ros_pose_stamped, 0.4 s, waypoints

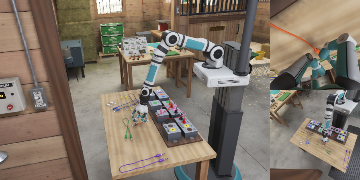R 626 114 16, 26 10 -96, 89 36 27, 49, tips 0 28 100, 26 -8 108, 20 28 147, -21 28 147, -26 -8 108. Base. Camera 648 1423 891, 0 -91 -42, -100 3 -5
pose: {position: {x: 0.6255, y: 0.1144, z: 0.0158}, orientation: {x: 0.556, y: 0.819, z: 0.113, w: 0.080}}
gripper: {position: 0.0489}
thumb: {thumb_x: 0.0000, thumb_y: 0.0278, thumb_z: 0.0999}
index: {index_x: 0.0259, index_y: -0.0082, index_z: 0.1082}
middle: {middle_x: 0.0202, middle_y: 0.0282, middle_z: 0.1469}
ring: {ring_x: -0.0206, ring_y: 0.0281, ring_z: 0.1467}
little: {little_x: -0.0259, little_y: -0.0083, little_z: 0.1082}
base: {forward: 0.0000, left: 0.0000, turn_left: 0.000}

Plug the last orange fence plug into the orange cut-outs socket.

pose: {position: {x: 0.6257, y: 0.1150, z: 0.0007}, orientation: {x: 0.556, y: 0.819, z: 0.114, w: 0.081}}
thumb: {thumb_x: 0.0000, thumb_y: 0.0280, thumb_z: 0.0997}
index: {index_x: 0.0257, index_y: -0.0081, index_z: 0.1084}
middle: {middle_x: 0.0196, middle_y: 0.0285, middle_z: 0.1472}
ring: {ring_x: -0.0203, ring_y: 0.0283, ring_z: 0.1462}
little: {little_x: -0.0260, little_y: -0.0082, little_z: 0.1081}
base: {forward: 0.0001, left: 0.0000, turn_left: 0.000}
